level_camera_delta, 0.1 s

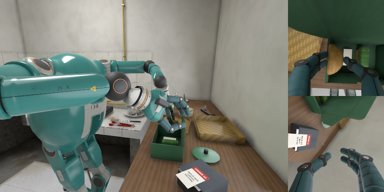R 122 167 422, 81 48 33, 27 -81 52, 22, tips 0 -20 146, 12 19 147, -12 19 147. L 159 321 769, 29 95 -6, -22 0 -98, 37, tips 0 27 145, 12 -27 147, -12 -28 146. Base. Camera 436, 0 22 98, 100 0 0

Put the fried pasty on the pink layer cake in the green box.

R500501500500500500499i500500500m500500500 L494518466500501500486t500496499i500502500m500503500 B500500500
